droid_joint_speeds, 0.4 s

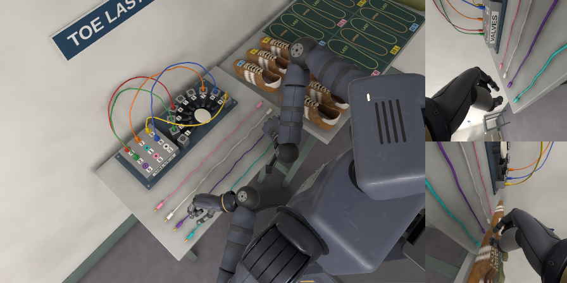R joints 83 14 -139 128 39 -115 111, 353 -208 81, 5 -73 -68, 100 6 2, 4, tips 15 33 124, 16 61 126, 6 43 74, -10 40 66, -22 39 59. L joints -5 29 -49 131 -47 -113 27, 317 259 77, -7 73 -68, -99 -12 -3, 5, tips 15 -33 124, 16 -61 126, 6 -44 74, -10 -40 66, -22 -39 59. Torso joints 775. Base. Camera 110 329 1056, 35 -29 -89, -69 -73 -3

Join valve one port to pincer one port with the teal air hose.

[-0.16, -0.01, -0.28, -0.20, -0.16, 0.09, 0.03, 0.95, 0.000, 0.000, 0.000, 0.000, 0.000, 0.000, 0.000, 0.000, 0.000, 0.000, 0.000, 0.000, 0.000, 0.000, 0.000, -0.21, -0.14, 0.07, -0.28, -0.23, 0.25, -0.03, 0.95, 0.000, 0.000, 0.000, 0.000, 0.000, 0.000, 0.000, 0.000, 0.000, 0.000, 0.000, 0.000, 0.000, 0.000, 0.000, 0.002, 0.000, 0.000, 0.000]
